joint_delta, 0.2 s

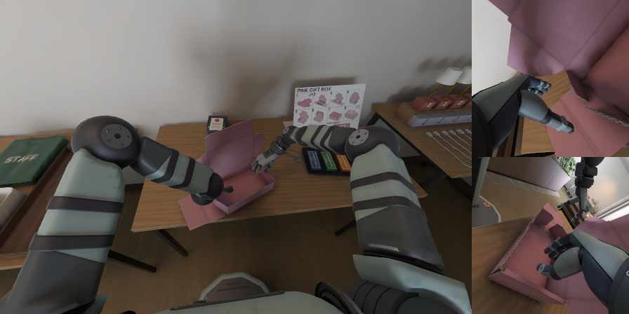R joints 104 25 27 65 -7 -60 -110, 541 -174 920, -3 6 -100, -24 97 7, 23, tips 13 22 104, 17 57 105, 3 58 105, -11 58 102. L joints 115 -3 44 113 64 23 43, 472 81 917, 3 2 -100, -94 -35 -4, 80, tips 13 7 104, 17 -86 105, 3 -86 105, -10 -86 102. Torso joints 788. Base. Camera 132 -11 1518, 64 -7 -76, -11 -99 0

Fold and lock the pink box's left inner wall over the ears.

R493470523535529599565494t501503499i500498500m500500500r500500500 L500500500499499500498501t500501500i500500500m500500500r500500500 B500500500
